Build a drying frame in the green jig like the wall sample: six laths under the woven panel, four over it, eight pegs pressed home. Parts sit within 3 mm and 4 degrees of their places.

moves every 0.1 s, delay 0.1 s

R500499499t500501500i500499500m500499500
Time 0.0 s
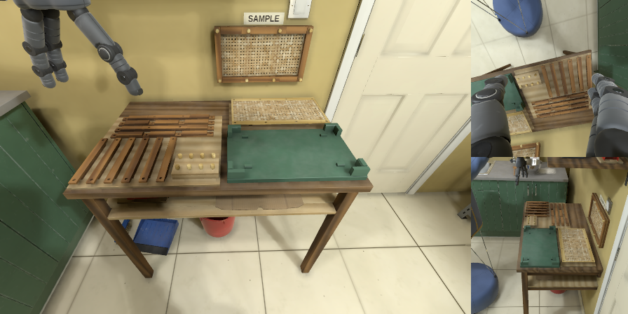C542 R432535349500600500404500527152t500408677i515590678m485590678e536449312 E515542

R504500498t500509500i500491500m500491500e505497498
R511501497500499500500t500512500i500488500m500488500e512491492
R522502495500498500500t500511499i500489499m500489499e522485487
R533503493500497500500t500508499i500490499m500490499e533481483
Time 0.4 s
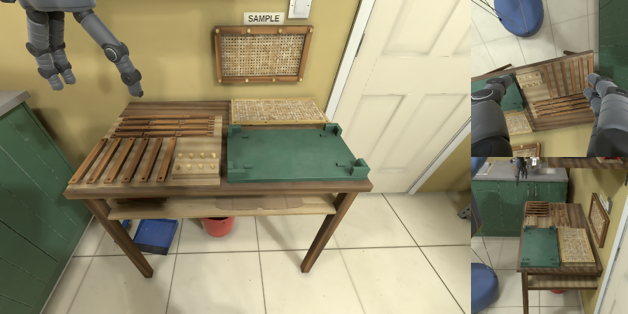C542 R437536348500600500403500526135t500420677i515578678m485578678e541445308 E515542

R540504491500495500500t500506500i500489500m500489500e540480480
R545505491500494500500t500506500i500488500m500488500e545487486
R547506491500494500500t500506500i500488500m500488500e548495494
R547507491500494500500t500507500i500488500m500488500e548499497
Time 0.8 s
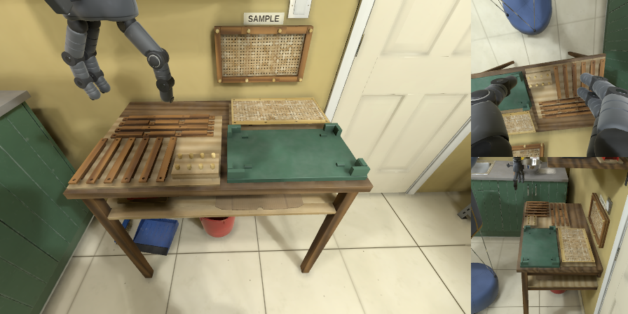C542 R455539345500600501402500518112t500429677i515564678m485564678e559439302 E515542

R543506491499495500500t500508500i500488500m500488500e544500496
R539505492499495500500t500509500i500488500m500488500
R531503494t500509500i500488500m500488500
R520502495500498499500t500509500i500488500m500488500
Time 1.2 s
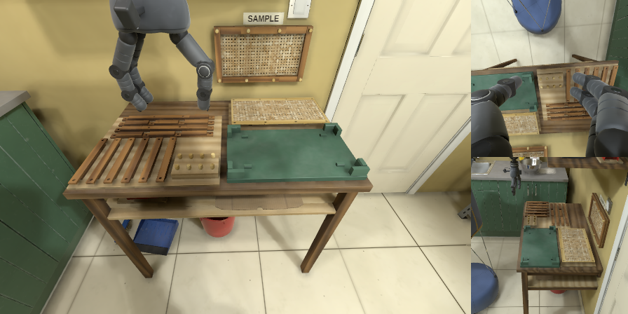C542 R472542341499600500401499511087t500439677i515549678m485549678e577440300 E515542

R510501497t500510500i500488500m500488500
Rt500510500i500488500m500488500
Rt500511500i500488500m500488500
Rt500512500i500488500m500488500
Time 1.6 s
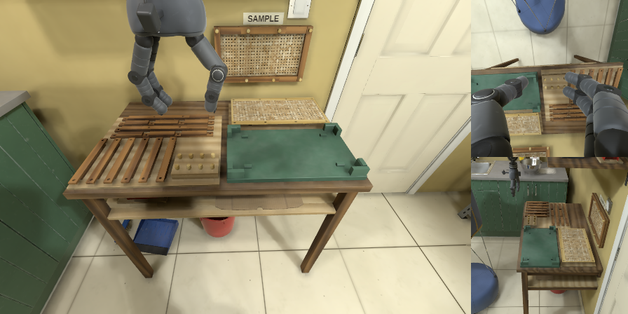C542 R475542341499600500401499510060t500451677i515534678m485534678e579440299 E515542

Rt500512500i500488500m500488500
Rt500512500i500489500m500489500
Rt500512500i500495500m500495500
R497499498t500513500i500496500m500496500
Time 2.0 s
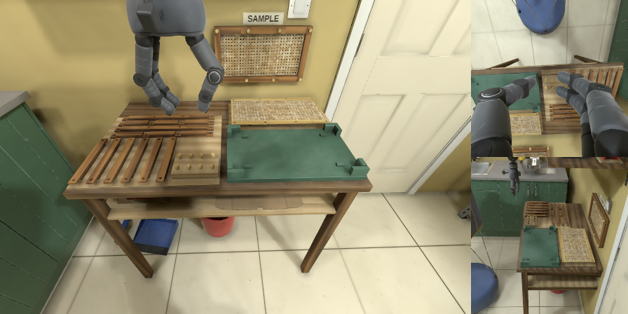C542 R475542341500600500401500510032t500467677i515522678m485522678e579440299 E515542

R497498498t500513500
Rt500503499i500495499m500495499
Rt500509496i500490497m500490497
Rt500504499i500498499m500498499
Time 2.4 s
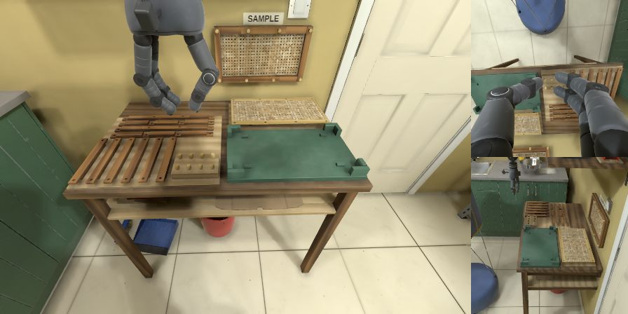C542 R475542341500600500401500510019t500476676i515518678m485518678e579440299 E515542

Rt500509498i500497499m500497499
Rt500499502i500505502m500505502
Rt500497502
R499499499500500501500
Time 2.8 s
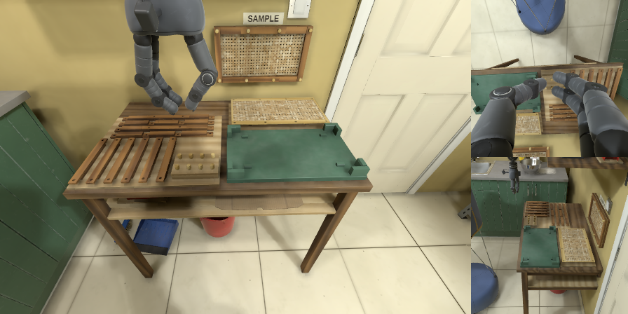C542 R475542341500600500401500510012t500482675i515516677m485516677e579440299 E515542

R499499499499499501500
R500498500499499501500
R500498500499499501500
R500498499500499502500
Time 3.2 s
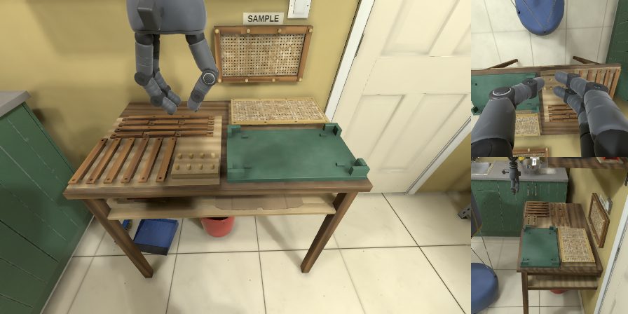C542 R475542341498600499400498509017t500479677i515519678m485519678e580440299 E515542

R500498499499498503500
R500498500499498503500e511509508
R500497500499498503500
R501497500499498503500e513509507
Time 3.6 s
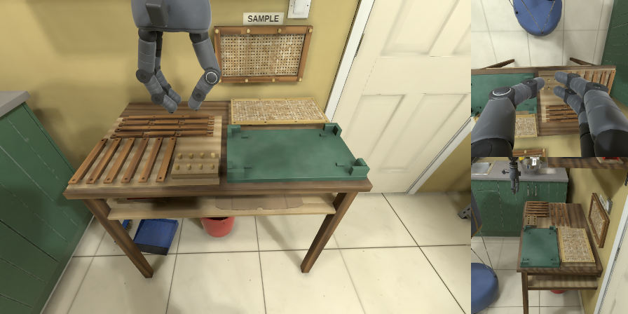C542 R476541341494600498400494506017t500479677i515519678m485519678e584442301 E515542

R502496500499498503500
R502497500498498504500e515511508
R502496500498497504500e517513509
R503496501499497504500e518514509
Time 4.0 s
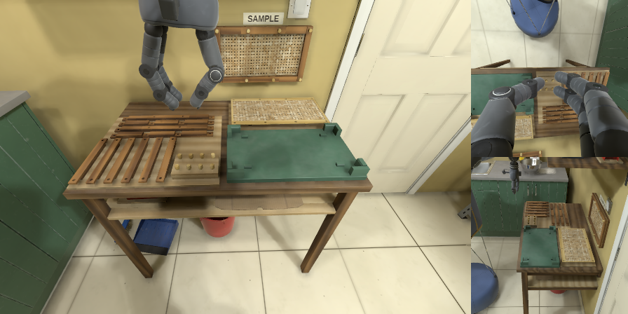C542 R477540341488599495401488502017t500479677i515519678m485519678e592447304 E515542

R503496501499497505500e519514508
R503496501498497505500e520515508
R505495502498497506500e522517509
R505495502499497506500e523518508
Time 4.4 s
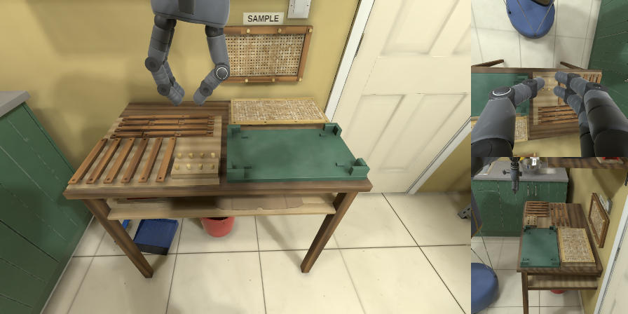C542 R479538342480598493402480498017t500479677i515519678m485519678e601453307 E515542

R506495502499497506500e523519508
R507496503498497506500e524520508
R508495503498496507500e525521507
R508495503499497507500e526523506
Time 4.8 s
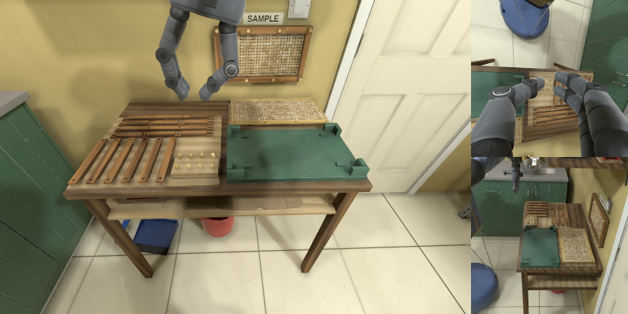C542 R482536343471595489405471494017t500479677i515519678m485519678e611461310 E515542

R510495504499497507500e527524506
R511496505499497507500e527525506
R512496505500497507500e528527504
R513496505500497508500e528528503
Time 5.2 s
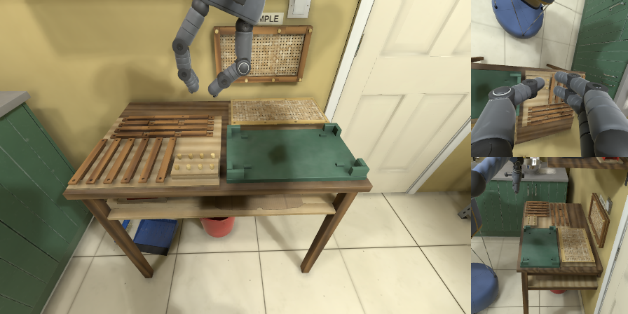C542 R487535345463592487408462491017t500479677i515519678m485519678e619469311 E515542

R514496506499497508500e530530502
R516497506500497508500e530530501
R517498506500498508500e530532500
R518497507500498508500e530533499
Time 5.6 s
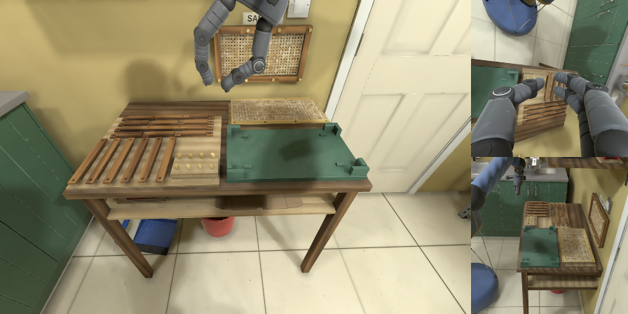C542 R494533348453587486414451486017t500479677i515519678m485519678e631481312 E515542

R519499507500498508500e530534497
R521499507501498509500e530534494
R522500507501498509500e530535493
R524501508501499508500e530536492
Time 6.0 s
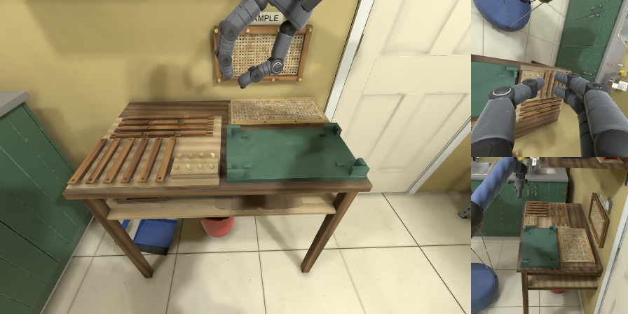C542 R504533351441579485422439483017t500479677i515519678m485519678e647498310 E515542

R525502508502500508500e528536490
R526503508502500508500e529535486
R528504507502500508500e529538485
R529505507502500508500e528539484
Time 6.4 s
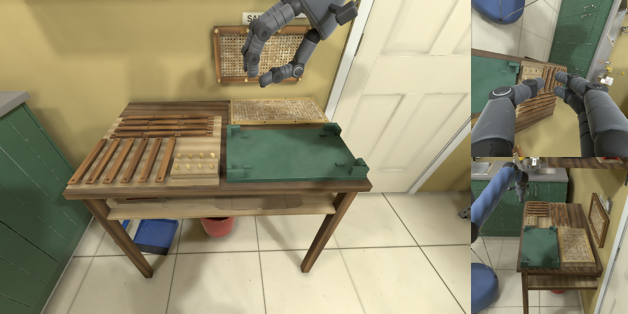C542 R516534355432572488430431481017t500479677i515519678m485519678e659513304 E515542

R530506507502500508500e527536481
R531507506503501507500e526536479
R532508505503502507500e525535476
R533510505503502506500e524534475
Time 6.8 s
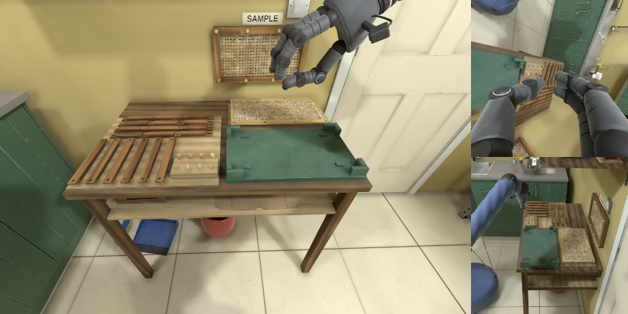C542 R530537358424564492438424479017t500479677i515519678m485519678e669529296 E515542

R535510504503502506500e523534473
R535512503503502506500e523533470
R536513502504503505500e523531467
R537513501504503505500e521531466
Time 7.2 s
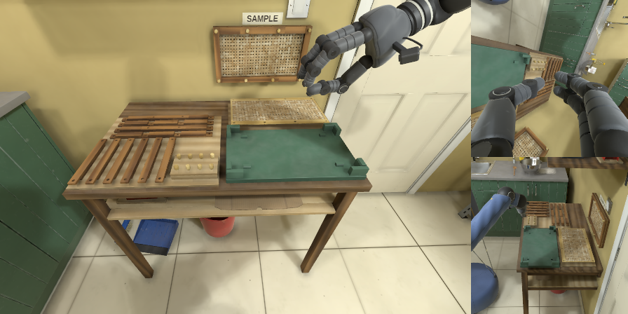C542 R544542360419558497444420477017t500479677i515519678m485519678e676539287 E515542

R537514500504503504500e518529466
R537516499504504503500e517527464
R537516497504504503500e517525462
R538516495504504503500e516522460
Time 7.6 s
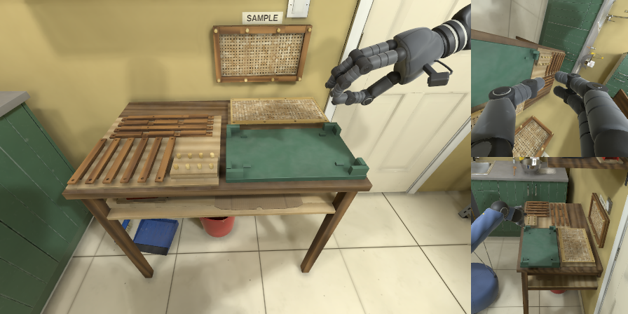C542 R560548360415553505448419475017t500479677i515519678m485519678e684551272 E515542

R538517494504504502500e515519460
R538516493504504501500e513515459
R538518491504504500500e511515458
R538516490504504499500e509511458
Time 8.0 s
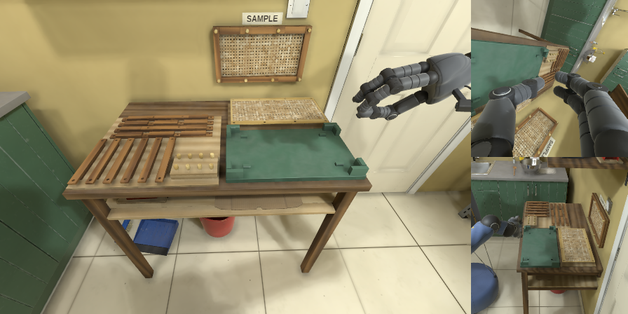C542 R580557357415550515448419473017t500479677i515519678m485519678e691561250 E515542

R537517488504505499500e509510457
R536516487504505498500e507507455
R536516485503504498500e506502456
R535515484503504497500e505501459
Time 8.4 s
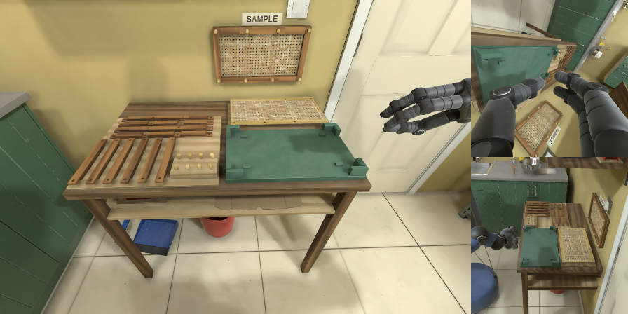C542 R597565352417550523445422472017t500479677i515519678m485519678e694564231 E515542

R534514484503504496500e503498459
R533514482503503496500e502495459
R532513481503503495500e501493460
R531511481503503494500e499489460
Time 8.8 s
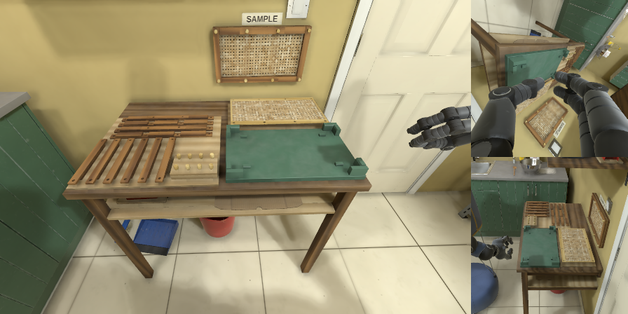C542 R612572345421554530439426471017t500479677i515519678m485519678e694562214 E515542

R529510480503503494500e499487461
R529509480502503494500e498486463
R528508480502502493500e496483466
R527507480502501493500e496481468
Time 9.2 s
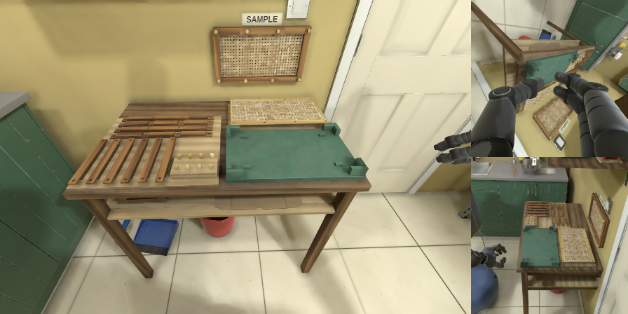C542 R624576337427558535432432471017t500479677i515519678m485519678e694558201 E515542

R525506479501501492500
R523504479501501492500
R522503480501501492500e493475472
R521503480500501491500e493472474
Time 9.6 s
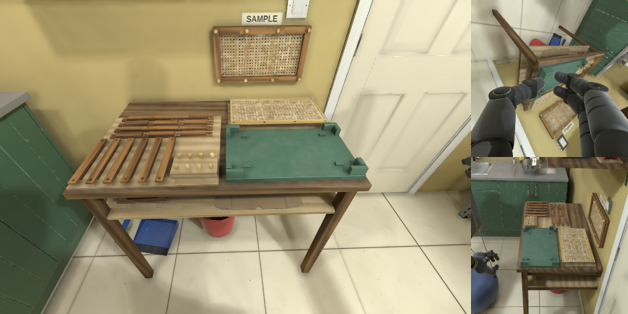C542 R635579329434565538425441471017t500479677i515519678m485519678e692549188 E515542

R520501481500500491500e492471479
R519501481499499491500e493472481
R518499482499499491500e492469482
R516499483499499491500e491468484
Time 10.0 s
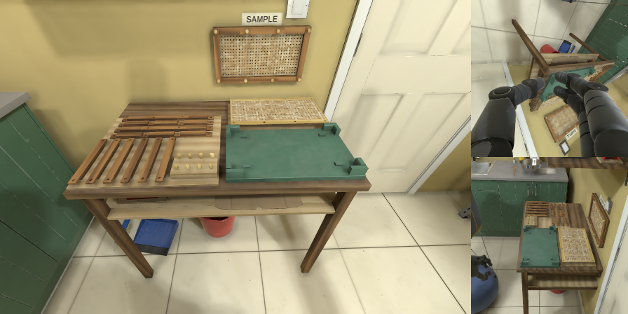C542 R644580321443573537418451471017t500479677i515519678m485519678e688537179 E515542

R515498484499499491500e491470485
R514498485499499491500e490470489
R514498486498498491500e490467492
R513496487498498492500e490468495
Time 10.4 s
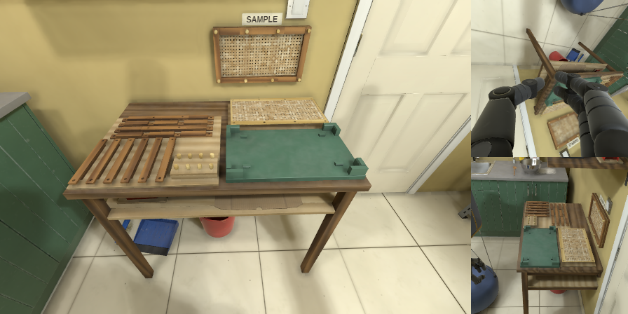C542 R651581314452580535413461470017t500479677i515519678m485519678e684524173 E515542

R511496488498498492500e490470496
R510496488497497491500e490469498
R509495489497497492500e490470500
R508494491497497492500e490470501
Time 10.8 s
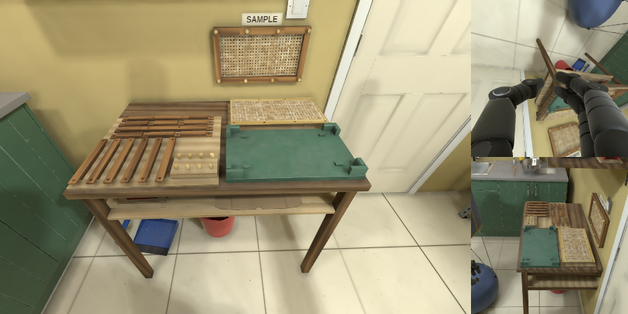C542 R657580308462588530410472468017t500479677i515519678m485519678e679507171 E515542

R508494492498497492500e489471503
R507494493497496492500e490472504
R505494494497496493500e490473506
R504494495497496493500e491475507
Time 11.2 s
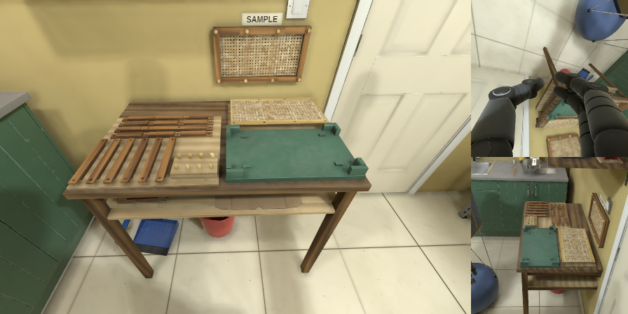C542 R661578305471593524409481464017t500479677i515519678m485519678e674494173 E515542

R504494495497496493500e491477507
R503494496497496494500e491477508
R502495497497496494500e491478509
R502495498497496494500e492480510
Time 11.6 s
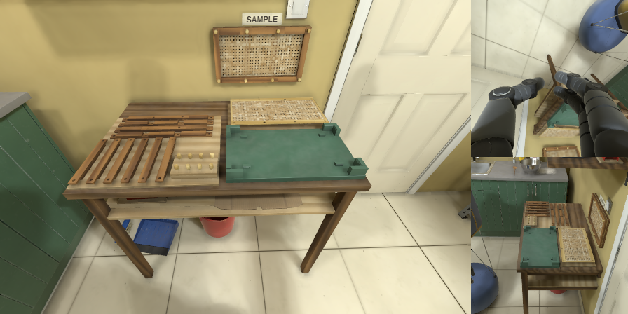C542 R663576303477596519410487459017t500479677i515519678m485519678e671486176 E515542

R501495498497496494500e492481510
R501494499497496494500e492482511
R500495499498496495500e492483511
R499495500498495496500e493485511
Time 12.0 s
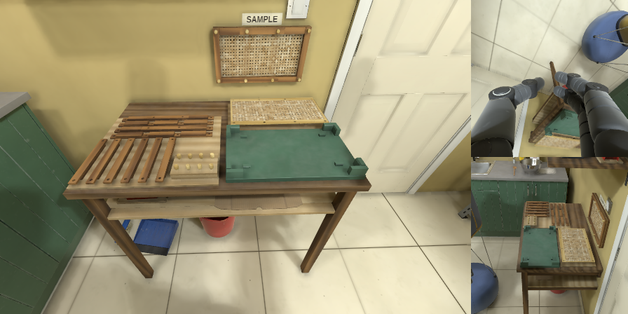C542 R664575303485598513412493454017t500479677i515519678m485519678e666474182 E515542

R499495500497495496500
R499496501497496496500
R499496501498497496500
R498497500498497496500
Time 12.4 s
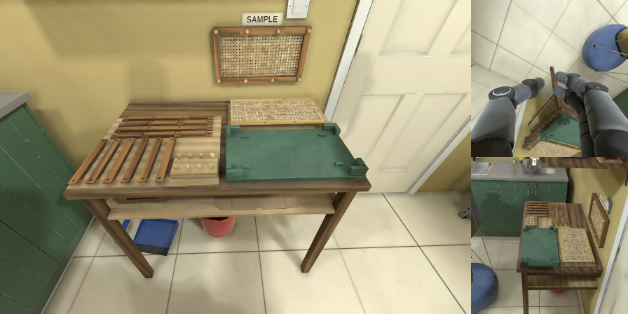C542 R665574303490599508414496448017t500479677i515519678m485519678e663468187 E515542

R498496501498496496500
R498496502498496497500
R498497501498497497500
R498497501498497497500
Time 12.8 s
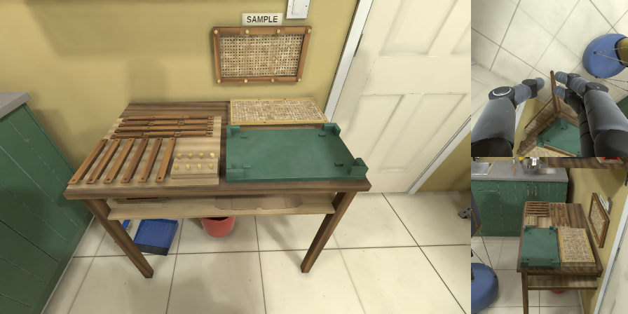C542 R664573304494600505417498444017t500479677i515519678m485519678e661464191 E515542

R497498501498497498500
R497498501499498498500
R498497501499498498500
R498497500499498498500
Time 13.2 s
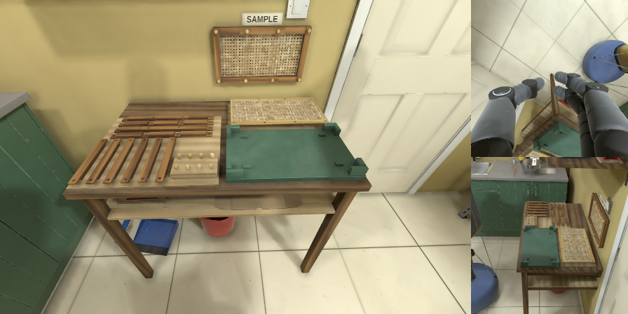C542 R664572305498600502419499441017t500479677i515519678m485519678e658459195 E515542

R498498501499498499500
hold
R498498500499499499500
hold
